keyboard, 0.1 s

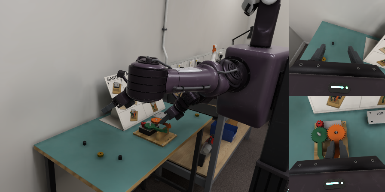R 131 520 1063, -50 79 35, 58 0 82, 13. L -125 395 910, -71 64 28, 36 0 93, 65. Base. Camera 604, 2 35 94, 100 -6 0

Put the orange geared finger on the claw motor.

R> f1 x13
